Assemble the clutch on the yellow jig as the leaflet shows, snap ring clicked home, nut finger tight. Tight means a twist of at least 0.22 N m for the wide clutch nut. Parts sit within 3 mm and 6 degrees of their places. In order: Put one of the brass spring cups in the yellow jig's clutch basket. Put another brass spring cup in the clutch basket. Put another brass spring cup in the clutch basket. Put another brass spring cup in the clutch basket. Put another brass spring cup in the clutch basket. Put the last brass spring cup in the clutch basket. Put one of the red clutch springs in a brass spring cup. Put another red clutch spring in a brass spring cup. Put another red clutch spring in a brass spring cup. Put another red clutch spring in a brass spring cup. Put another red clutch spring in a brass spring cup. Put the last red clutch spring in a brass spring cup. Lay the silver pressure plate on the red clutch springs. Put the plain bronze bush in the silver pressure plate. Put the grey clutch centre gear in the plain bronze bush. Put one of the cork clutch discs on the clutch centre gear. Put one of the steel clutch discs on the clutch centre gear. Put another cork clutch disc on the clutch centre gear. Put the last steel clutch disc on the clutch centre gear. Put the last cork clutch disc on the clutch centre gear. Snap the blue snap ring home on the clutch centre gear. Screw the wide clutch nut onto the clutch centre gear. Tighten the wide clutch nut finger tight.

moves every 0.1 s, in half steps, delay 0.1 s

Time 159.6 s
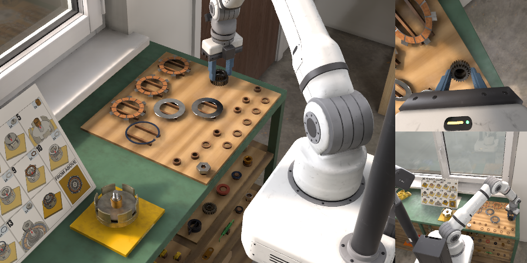C542 R526791638499600500586501551046e548665578

hold
hold
hold
R500480500500500500492
R498458496
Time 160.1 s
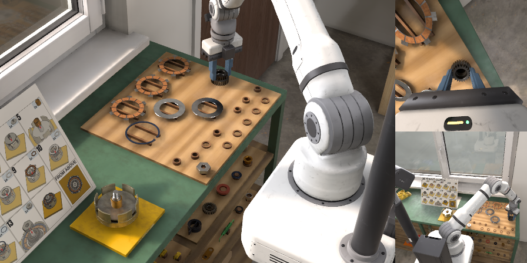C542 R526791638499600500586500551041e548665578

R488440475
R478440448
R465454424
R458472410
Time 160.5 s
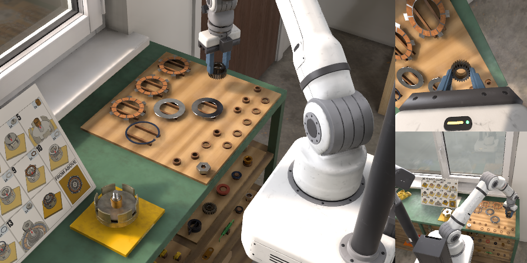C542 R523779630499600501586500551041e548656572

R457482404
R457482404
R457482401
R457482401
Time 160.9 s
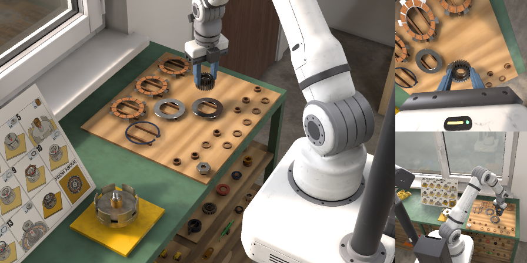C542 R513776610499600501586500551041e543646560

R457482404
R457482404
R455482403
R455482403
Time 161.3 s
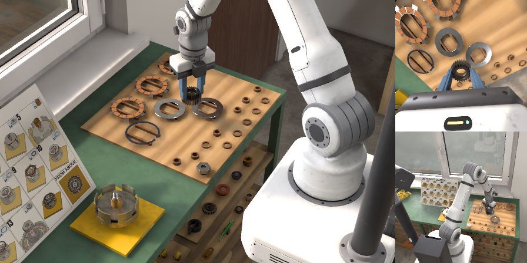C542 R505773592499600500586500551041e537639549

R457484404
R457484404
R455482403
R455482403
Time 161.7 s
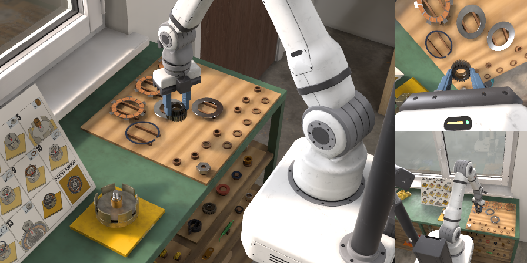C542 R494769568499600500586501551041e533633536

R457482404
R457484404
R455484403
R455484403
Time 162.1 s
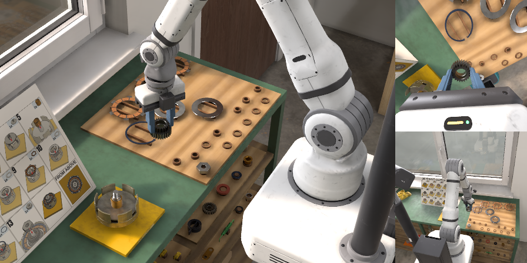C542 R485766548499600500586501551041e530630524

R455482403
R455482403
R455484403
R454484405
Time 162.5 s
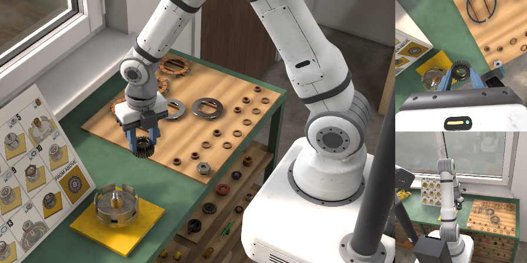C542 R476763527499600500586501551041e527628512

R454482405
R456486406500500500500
R463502420
R471520441
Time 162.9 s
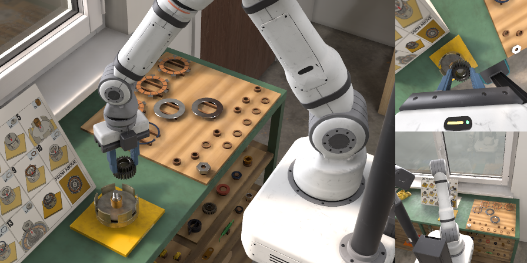C542 R467760507499600500586501551041e524628501

R483528469
R492528490
R498516499
hold
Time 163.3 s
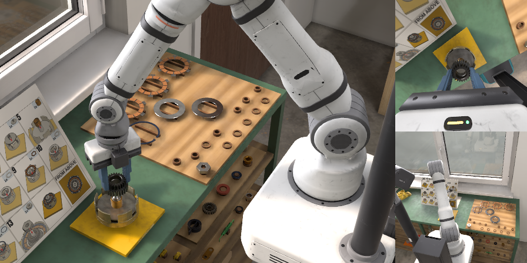C542 R463765501499600500586501551041e518632498

hold
R500516500
R498534499
R498534499
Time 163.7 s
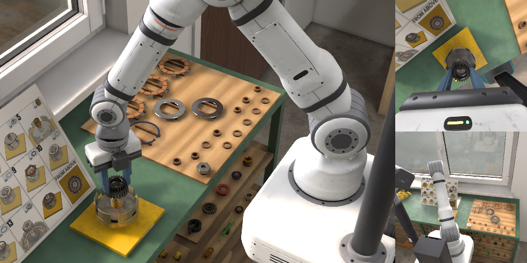C542 R463769501499600500586501551041e517633498

R498522499
R500514500
R500512500
R500506500
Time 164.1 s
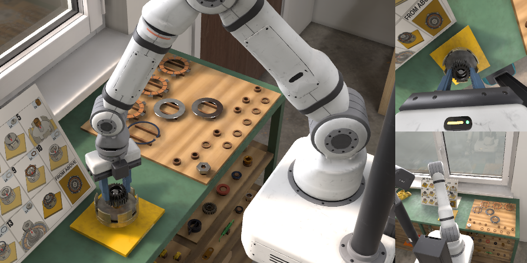C542 R463774501499600500586501551041e513637498

hold
hold
R500486500
R500468500
R500458500
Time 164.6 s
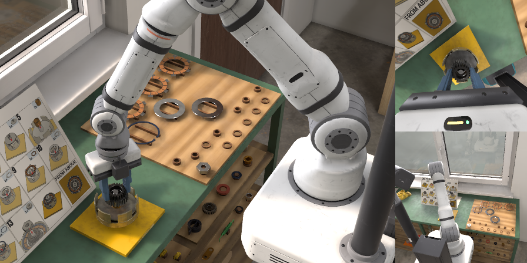C542 R463773501499600500586501551041e513636498

R500464500
R500480500
R500492500
hold
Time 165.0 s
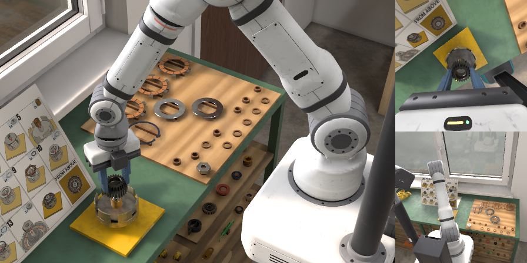C542 R463766501499600500586501551041e518633497

hold
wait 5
R500516500
R500532500
R500534500
